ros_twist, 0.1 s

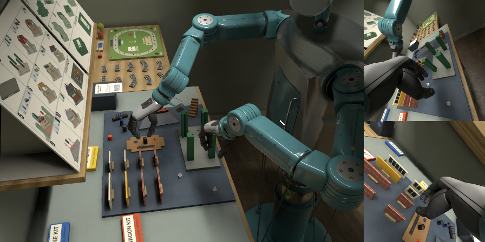R 618 -2 119, 6 1 -100, 100 7 6, 21, tips 15 29 124, 21 65 125, 5 64 125. L 409 164 163, 2 -5 -100, -50 87 -5, 35, tips 15 -22 124, 21 -72 125, 4 -72 125. Base. Camera 634 1006 915, -12 -79 -60, -99 15 -1

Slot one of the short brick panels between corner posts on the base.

right_twist: {linear: {x: 0.043, y: 0.074, z: -0.104}, angular: {x: 0.02, y: 0.00, z: -0.17}}
right_gripper: {position: 0.021}
right_thumb: {thumb_x: 0.000, thumb_y: 0.000, thumb_z: 0.000}
right_index: {index_x: 0.000, index_y: 0.000, index_z: 0.000}
right_middle: {middle_x: 0.000, middle_y: 0.000, middle_z: 0.000}
left_twist: {linear: {x: 0.000, y: 0.000, z: 0.000}, angular: {x: 0.00, y: 0.00, z: 0.00}}
left_gripper: {position: 0.035}
left_thumb: {thumb_x: 0.000, thumb_y: 0.000, thumb_z: 0.000}
left_index: {index_x: 0.000, index_y: 0.000, index_z: 0.000}
left_middle: {middle_x: 0.000, middle_y: 0.000, middle_z: 0.000}
cmd_vel: {linear: {x: 0.000, y: 0.000}, angular: {z: 0.00}}
